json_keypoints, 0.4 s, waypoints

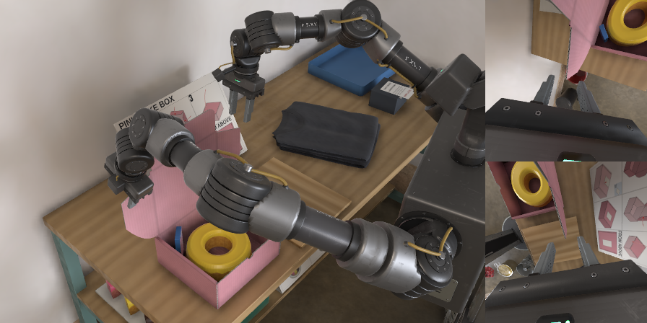R 639 -95 335, 4 14 -99, 97 -23 0, 44. L 717 312 326, 39 -16 -90, -88 22 -42, 44. Base. Camera 46 980 1188, 37 -67 -64, -88 -48 1
{"right": {"points": [634.4, -110.9, 453.4, 607.8, -87.4, 334.4, 669.6, -102.1, 334.7]}, "left": {"points": [670.1, 331.3, 434.4, 689.2, 319.0, 312.2, 745.8, 305.2, 339.4]}, "base": [0.0, 0.0, 0.000]}

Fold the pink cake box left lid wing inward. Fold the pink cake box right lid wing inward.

{"right": {"points": [634.6, -105.4, 419.6, 609.6, -82.3, 300.6, 668.5, -96.4, 300.9]}, "left": {"points": [682.2, 327.3, 406.7, 703.0, 314.6, 285.4, 756.1, 301.6, 310.9]}}
